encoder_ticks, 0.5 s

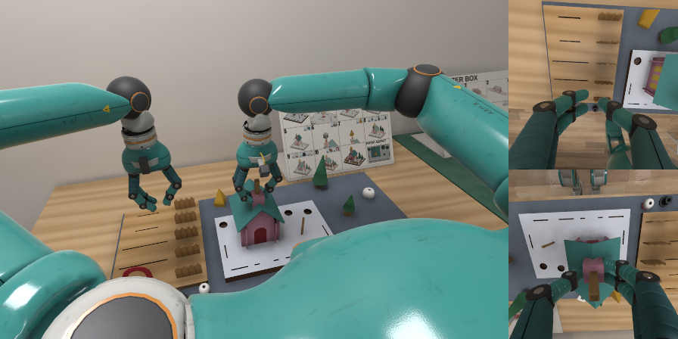R joints 104 30 -76 91 97 -87 -9, 428 39 998, 1 1 -100, -1 100 1, 23, tips 0 -20 145, 12 20 146, -12 20 147. L joints 106 78 -90 109 -74 81 -38, 435 260 1021, 0 0 -100, 0 -100 0, 13, tips 0 15 146, 12 -14 147, -12 -14 147. Torso joints 478. Base. Camera -69 156 1429, 80 -18 -58, -24 -97 -3
3234,2394,1182,3079,3155,1054,1950,23,0,-20,145,12,20,146,-12,20,147,3255,2931,1026,3293,1204,2974,1610,13,0,15,146,12,-14,147,-12,-14,147,478,0,0,2048

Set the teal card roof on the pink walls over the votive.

3226,2391,1177,3080,3146,1060,1951,26,0,-22,146,12,22,146,-12,22,147,3255,2931,1026,3293,1204,2974,1610,13,0,16,145,12,-15,147,-12,-14,147,478,0,0,2048
